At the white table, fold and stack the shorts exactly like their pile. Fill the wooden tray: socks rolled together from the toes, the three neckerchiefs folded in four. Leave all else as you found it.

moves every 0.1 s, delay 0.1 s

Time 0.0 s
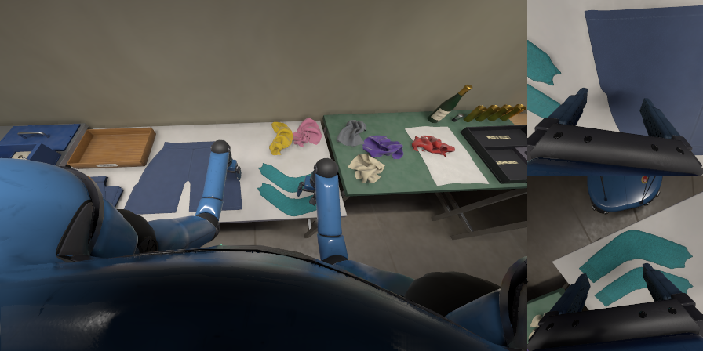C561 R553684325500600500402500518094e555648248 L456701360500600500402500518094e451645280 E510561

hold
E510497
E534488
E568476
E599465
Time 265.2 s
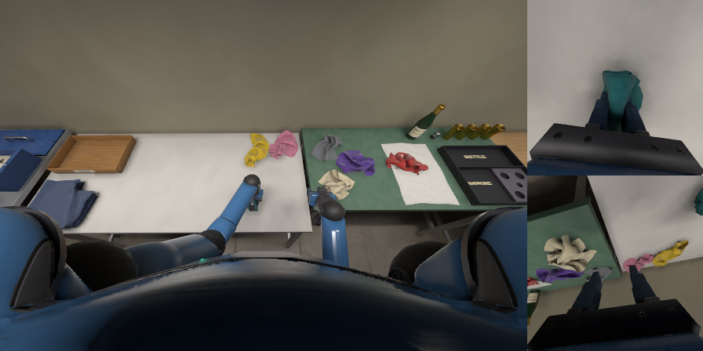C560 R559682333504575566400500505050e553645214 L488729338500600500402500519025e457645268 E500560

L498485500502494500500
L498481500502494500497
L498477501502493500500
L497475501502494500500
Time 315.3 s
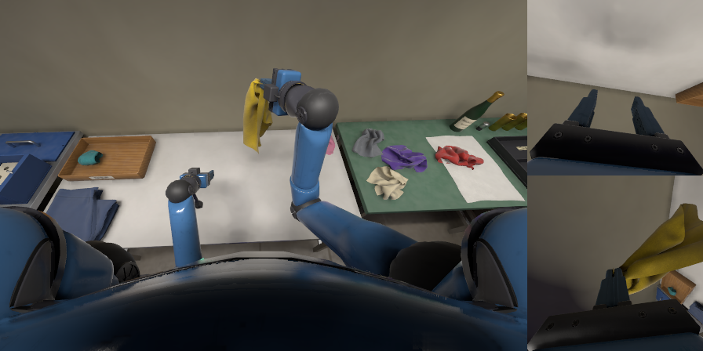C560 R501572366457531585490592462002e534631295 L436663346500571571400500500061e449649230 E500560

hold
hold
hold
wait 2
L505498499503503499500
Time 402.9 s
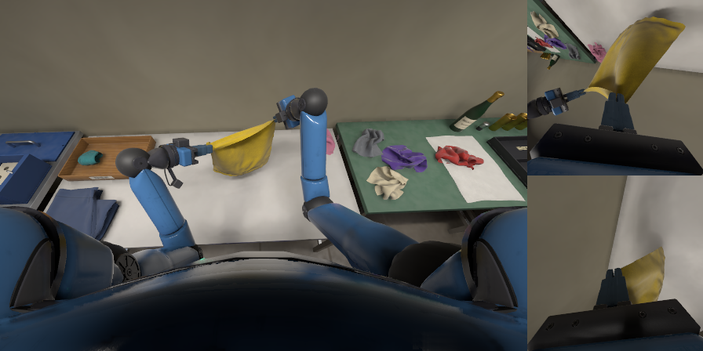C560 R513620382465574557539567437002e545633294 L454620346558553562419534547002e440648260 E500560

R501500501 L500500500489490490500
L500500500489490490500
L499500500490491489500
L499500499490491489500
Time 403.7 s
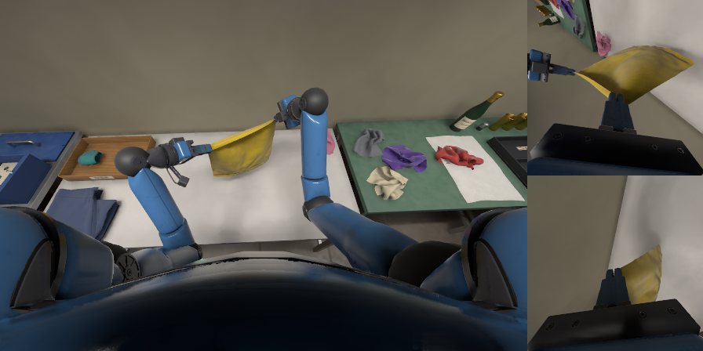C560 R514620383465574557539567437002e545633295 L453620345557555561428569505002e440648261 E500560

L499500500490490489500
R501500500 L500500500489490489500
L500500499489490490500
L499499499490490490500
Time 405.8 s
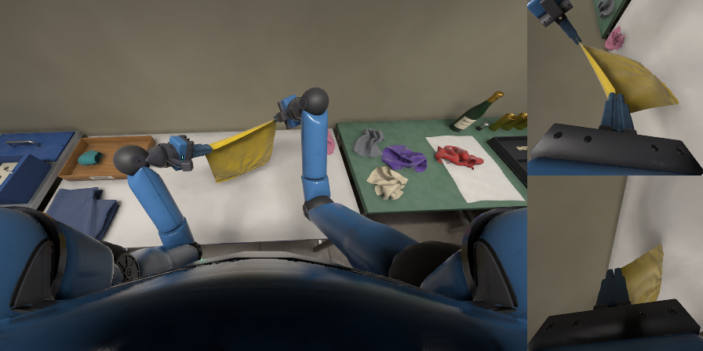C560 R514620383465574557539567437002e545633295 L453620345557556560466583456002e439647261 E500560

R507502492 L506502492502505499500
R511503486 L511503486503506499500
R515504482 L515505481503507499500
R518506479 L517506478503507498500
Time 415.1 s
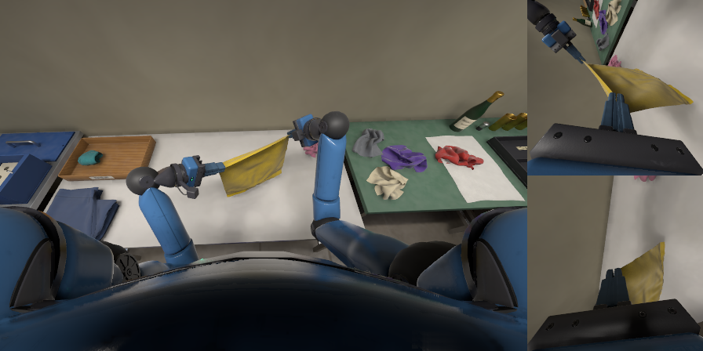C560 R527626368465574557539567437002e552641281 L466626330573548549461588473002e446650245 E500560

hold
R500500500 L499500500
hold
hold
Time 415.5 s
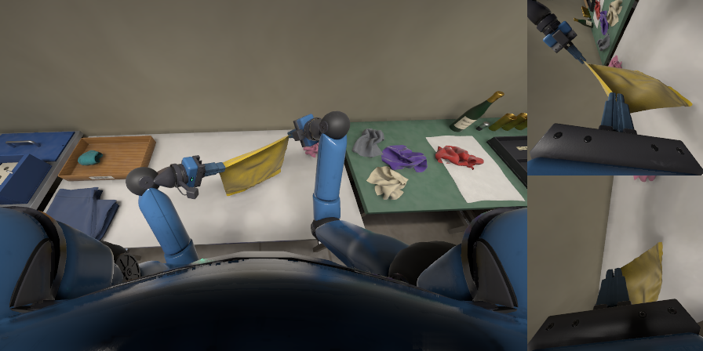C560 R527626368465574557539567437002e552641281 L466626330573547549461588473002e446650244 E500560

B498500500
B489501500
B474503500
B459505500
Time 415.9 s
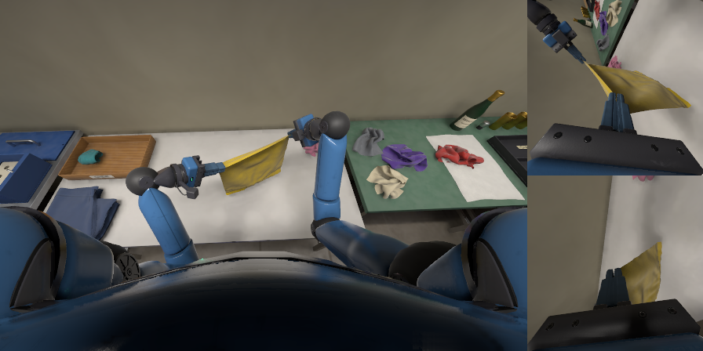C561 R527627367465575556539566436002e551641278 L465627329573548549461588472002e446649241 E500560

B451507499
B449507499
L499498496501500500500 B454506500
B465505500
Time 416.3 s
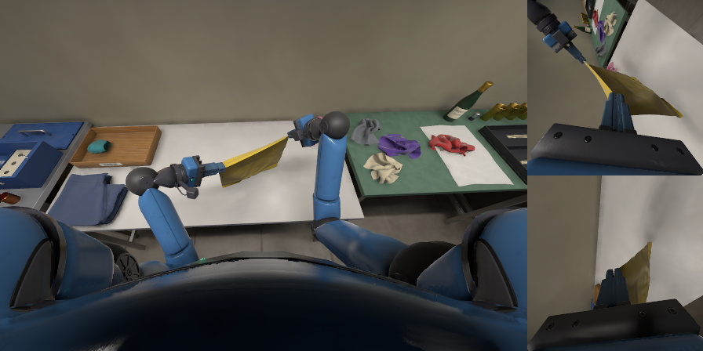C560 R527625369465574558539567437002e552642283 L466626331573546550461589474002e447650247 E500560

B481503500
hold
hold
hold
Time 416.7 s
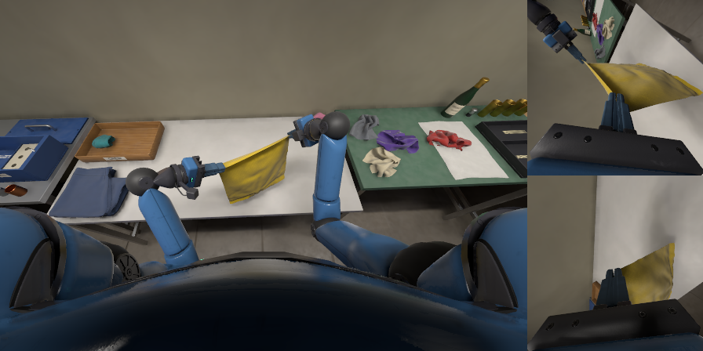C560 R527626368465574557539567437002e552641281 L466626330573547549461588474002e446650245 E500560

hold
hold
hold
hold
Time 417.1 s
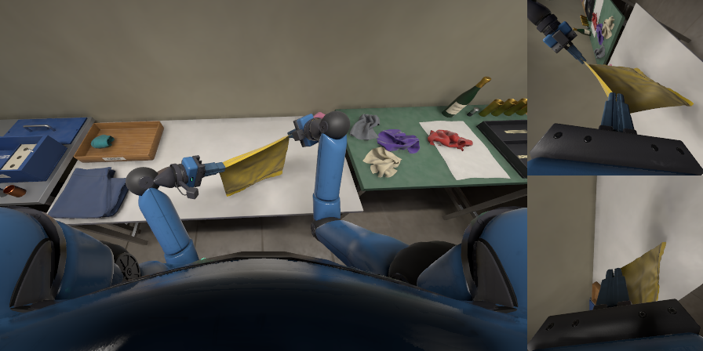C560 R527626368465574557539567437002e552641282 L466626330573547549461588474002e446650245 E500560

hold
hold
hold
hold
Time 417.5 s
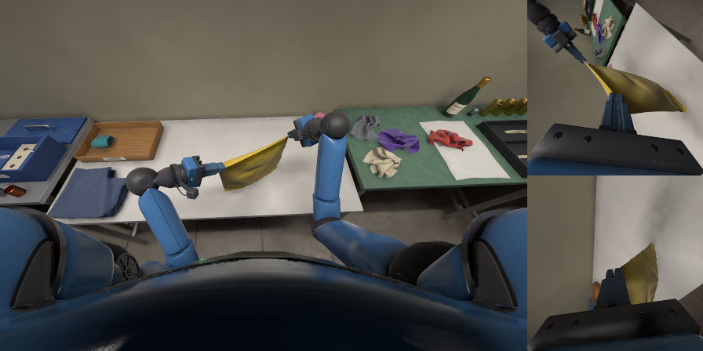C561 R527626368465574557539567437002e552641280 L466626330573547549461588473002e446650244 E500560

hold
hold
hold
hold
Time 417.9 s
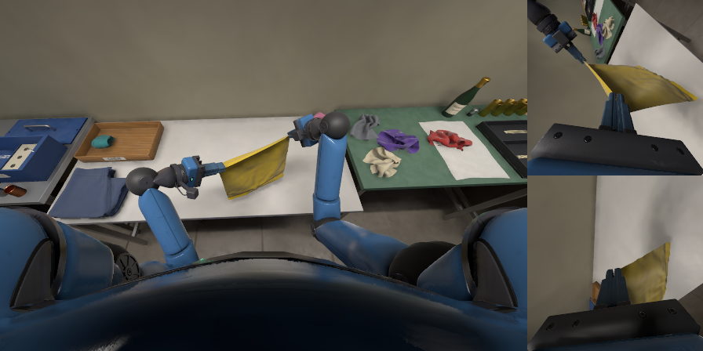C560 R527626368465574557539567437002e552641281 L466626330573547549461588474002e446650245 E500560

hold
hold
hold
hold
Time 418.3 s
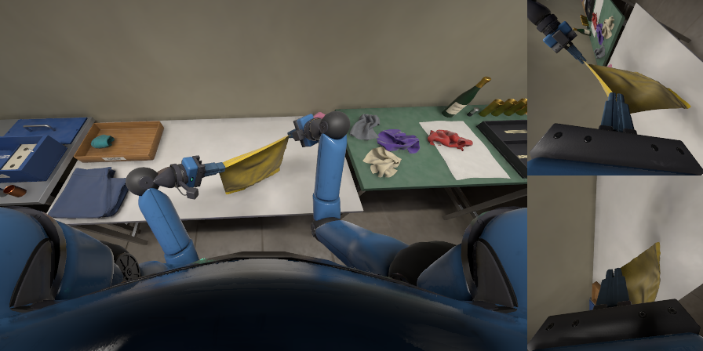C560 R527626368465574557539567437002e552641281 L466626330573547549461588474002e446650244 E500560

hold
hold
hold
hold
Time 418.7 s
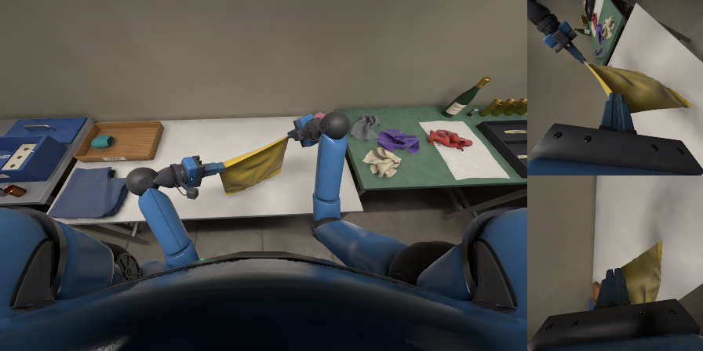C560 R527626368465574557539567437002e552641281 L466626330573547549461588474002e446650244 E500560

hold
hold
hold
hold
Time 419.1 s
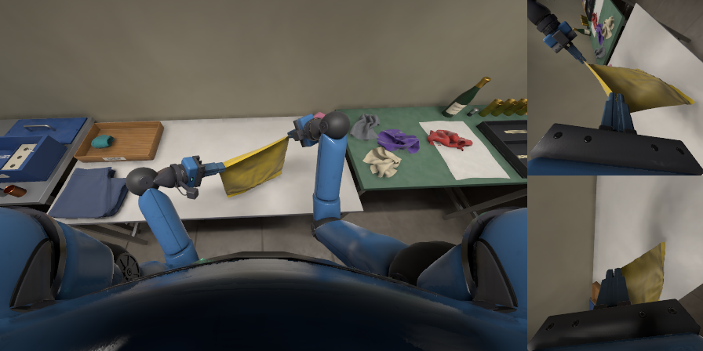C560 R527626368465574557539567437002e552641281 L466626330573547549461588474002e446650244 E500560

hold
hold
hold
hold
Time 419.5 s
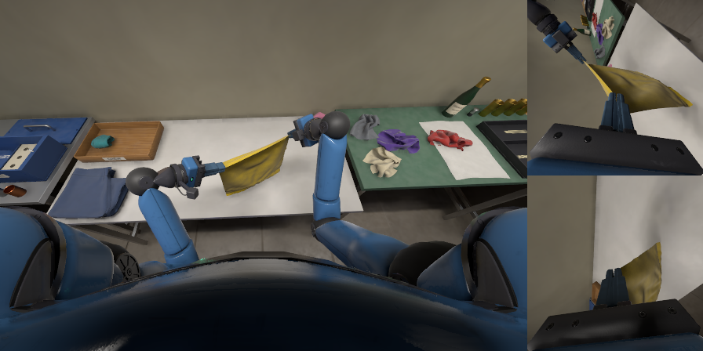C560 R527626368465574557539567437002e552641281 L466626330573547549461588474002e446650244 E500560

hold
hold
hold
hold
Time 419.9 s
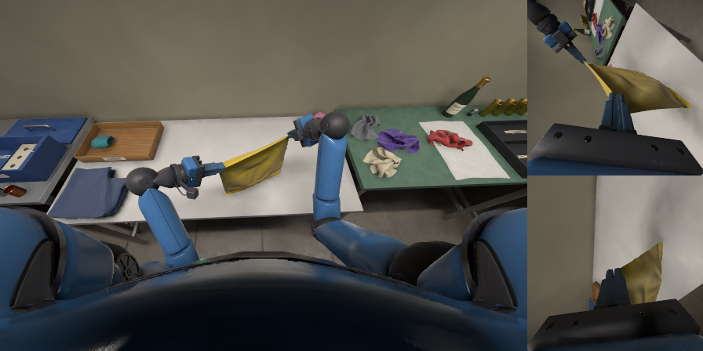C560 R527626368465574557539567437002e552641281 L466626330573547549461588474002e446650244 E500560

hold
hold
hold
hold
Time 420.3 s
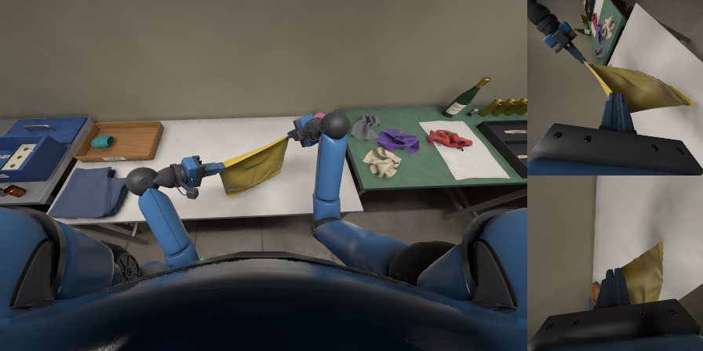C560 R527626368465574557539567437002e552641281 L466626330573547549461588474002e446650244 E500560

hold
hold
hold
hold
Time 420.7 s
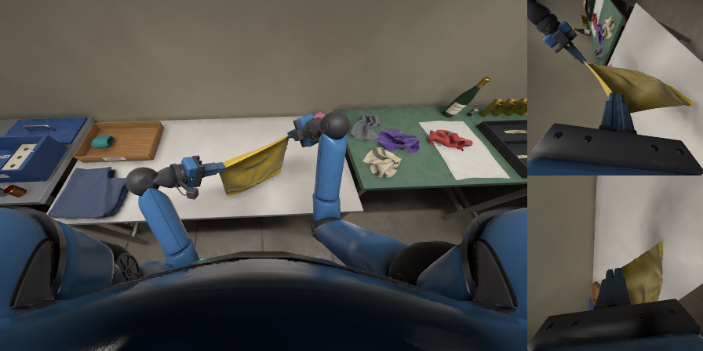C560 R527626368465574557539567437002e552641281 L466626330573547549461588474002e446650244 E500560

hold
hold
hold
hold
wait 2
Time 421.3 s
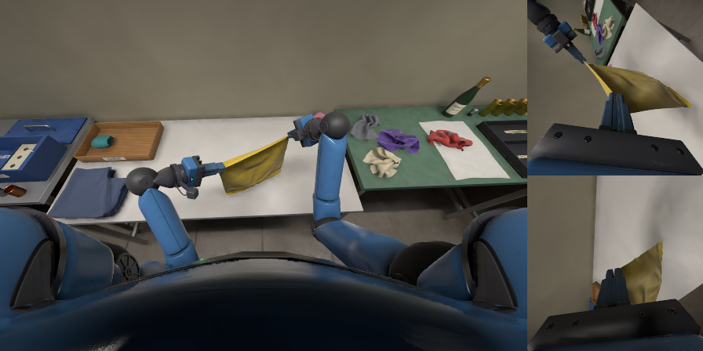C560 R527626368465574557539567437002e552641281 L466626330573547549461588474002e446650244 E500560

hold
hold
hold
hold
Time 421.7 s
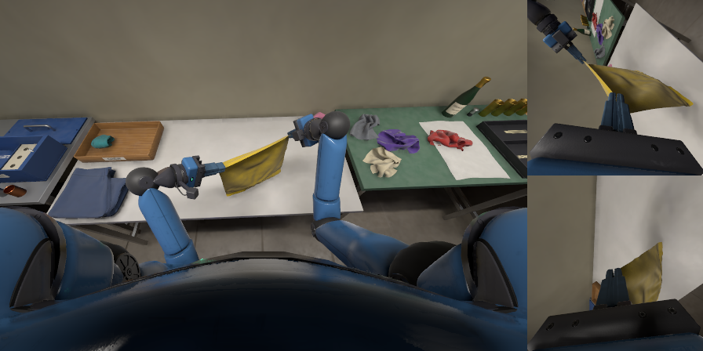C560 R527626368465574557539567437002e552641281 L466626330573547549461588474002e446650244 E500560

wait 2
R499501501 L499501501
R498504502 L498504502
R497507504 L497507504
R496509506 L496509506
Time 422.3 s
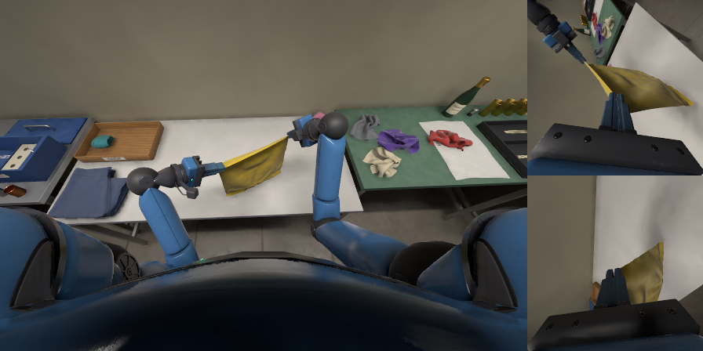C560 R526628369465574557539567437002e551642280 L465628331573547549461588474002e446650244 E500560

R495511508 L495511508
R495512509 L494512509
R495512509 L494512509
R494511509 L494511510
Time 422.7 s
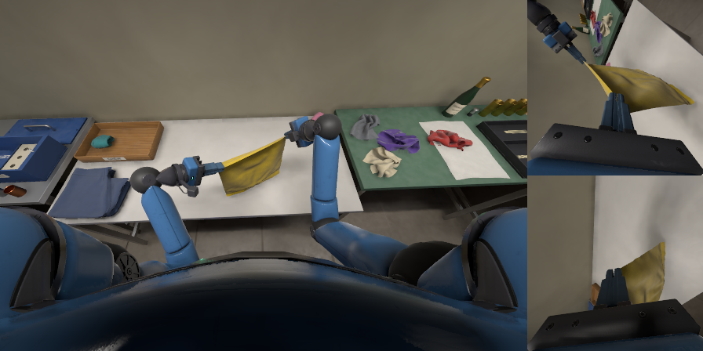C560 R524633373465574557539567437002e551642279 L463633335573547549461588474002e446650245 E500560

R494509510 L493509510
R494508511 L493508511
R493508512 L493508512
R492508513 L492508513
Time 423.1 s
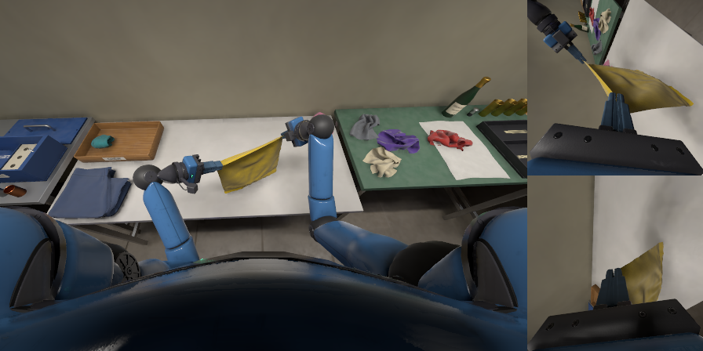C560 R521637378465574557539567437002e550641281 L460637340573547549461588474002e444649248 E500560

R491507514 L491508513
R491507514 L491508513
R492507514 L491507514
R492507513 L491507514
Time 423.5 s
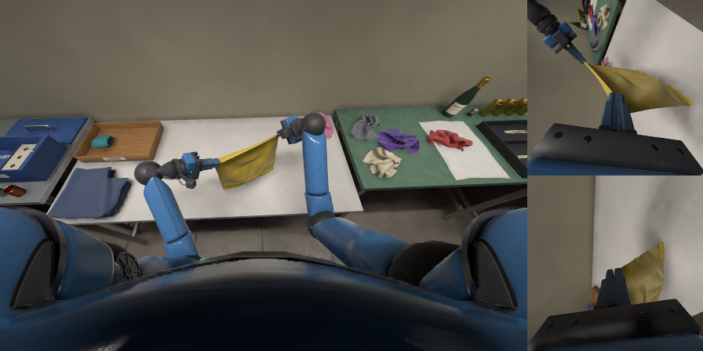C560 R517641384465574557539567437002e548640284 L456641346574547549461588474002e442649252 E500560

R491508514 L491508514
R491508514 L491507514
R492507514 L491508514
R492508514 L491509514
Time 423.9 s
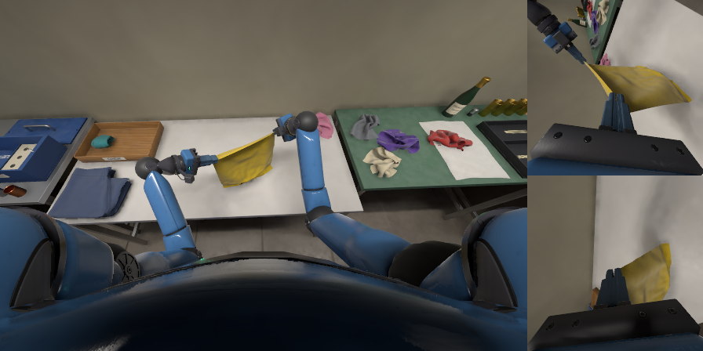C560 R514644389465574557539567437002e547638286 L452644352574547549461588474002e441648256 E500560

R491509514 L491510514
R491510514 L491510514
R491511514 L491511514
R492512514 L491511514
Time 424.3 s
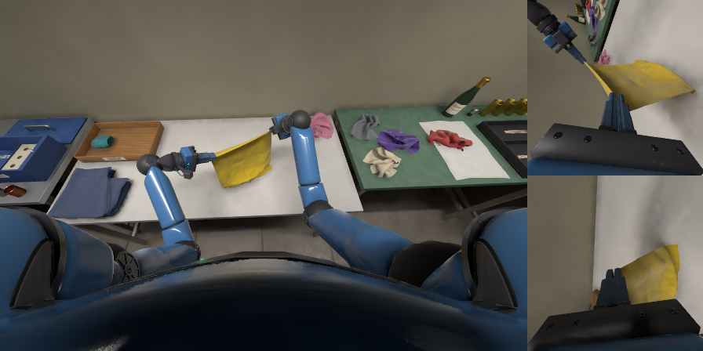C560 R509649397465574557539567437002e545635291 L448649359574547549461588474002e438647262 E500560

R492512514 L491512514
R492513514 L491513514
R491514515 L491515514499499501500
R491516515501500500500 L490516515499499502500
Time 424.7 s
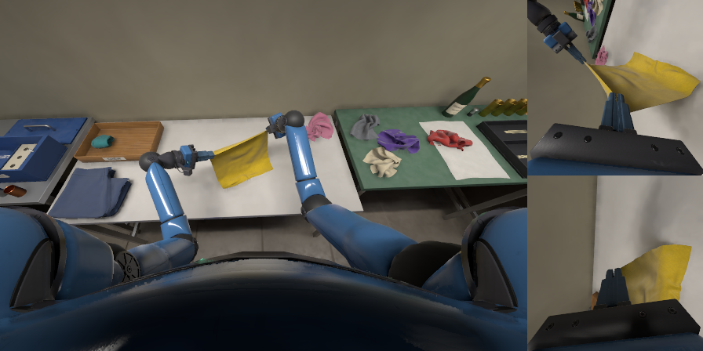C560 R506655403465574557539567437002e543633295 L444655365573547549461588473002e435646267 E500560

R490517515 L490518516499499503500
R490519516501500501500 L489519516499498503500
R490520517 L489520516498498502500
R491520516 L490520516498499502500
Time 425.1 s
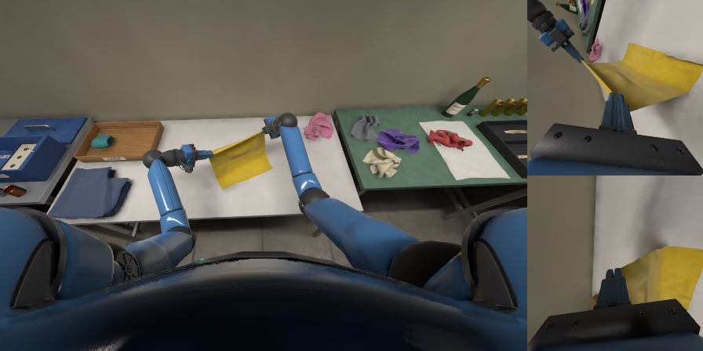C560 R501664410464574558538568437002e541629299 L440664373571551549459586470002e433644272 E500560

R491519515501500500500 L491520515498499503500
R492518514 L491519514499499503500
R493516512501500501500 L492516512499499503500
R494513510 L493513510499498503500
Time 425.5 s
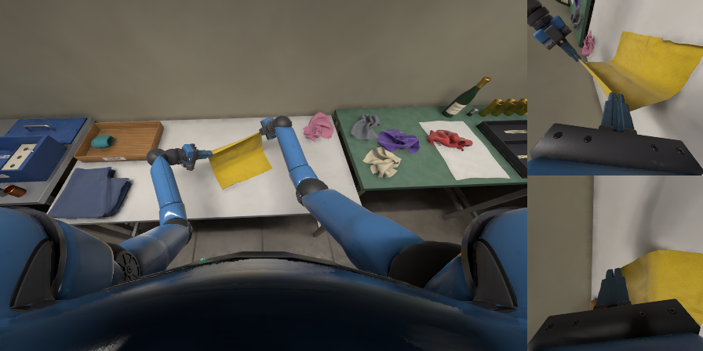C560 R497672417464573558538569438002e539623305 L436672379568554549456584468002e430641278 E500560

R496509506501500500500 L495509507498498502500
R498505504 L497506504498499502500
R499502502
R500500500
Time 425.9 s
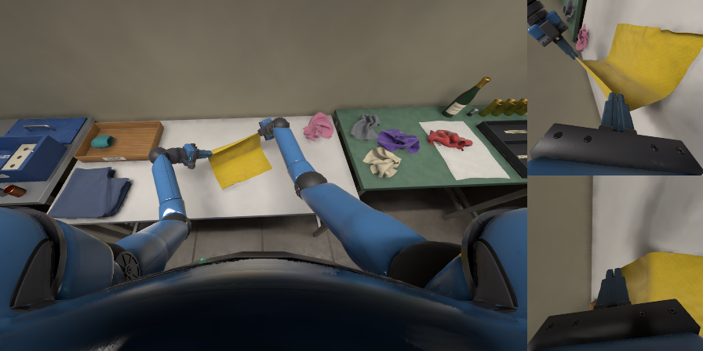C560 R496675419463572559538569439002e537620308 L435675381566557549454582466002e429640280 E500560

hold
hold
hold
L499500500
R500501499 L500501498
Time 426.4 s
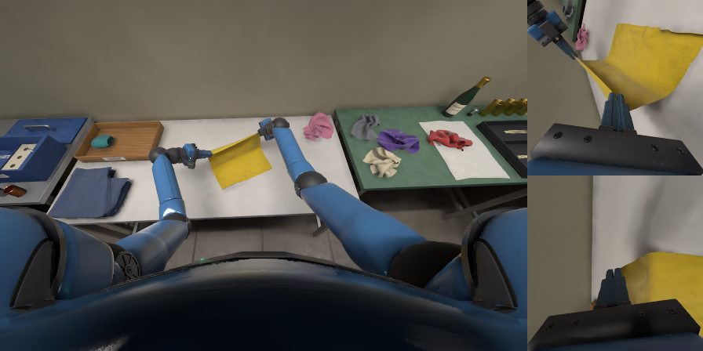C560 R496675419464572559538569439002e537620308 L434675381566557549454582466002e429640280 E500560

R501502496 L500501496
R502503492 L501503492
R502505489 L502506488
R502507487 L503508486
